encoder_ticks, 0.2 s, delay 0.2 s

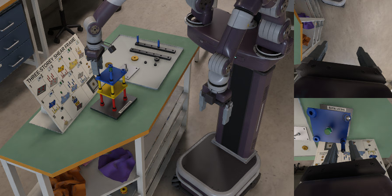R joints 23 48 19 64 0 48 37, 527 -389 1011, 1 0 -100, 87 50 0, 38. L joints 4 28 13 101 0 38 -4, 462 213 1075, 0 0 -100, 0 100 0, 94. Torso joints 833. Base. Camera 1354 778 2031, -53 -55 -65, -70 71 -2
2312,2597,2266,2781,2047,2589,2471,38,2089,2371,2195,3195,2047,2479,2008,94,833,0,0,2048

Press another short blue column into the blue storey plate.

2312,2584,2260,2785,2047,2606,2470,38,2089,2371,2195,3195,2047,2478,2007,94,833,0,0,2048
